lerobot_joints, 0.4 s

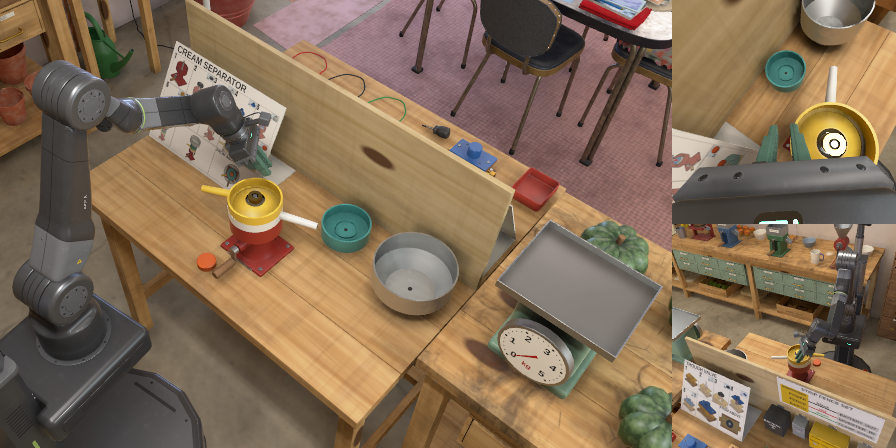R joints 0 30 91 -35 47 -99, 599 -146 231, 28 -42 -87, -86 -52 -3, 17. Torso joints 423. Base. Camera -333 -876 1423, 56 31 -76, 55 -84 6
{"j1.pos": 0.0, "j2.pos": 30.2, "j3.pos": 90.6, "j4.pos": -34.8, "j5.pos": 47.0, "j6.pos": -99.3, "grip.pos": 15, "t1.pos": 423.3, "forward.pos": 0.0, "left.pos": 0.0, "turn_left.pos": 0.0}

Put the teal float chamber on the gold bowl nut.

{"j1.pos": 6.0, "j2.pos": 39.6, "j3.pos": 77.6, "j4.pos": -31.6, "j5.pos": 45.7, "j6.pos": -112.1, "grip.pos": 18, "t1.pos": 423.3, "forward.pos": 0.0, "left.pos": 0.0, "turn_left.pos": 0.0}
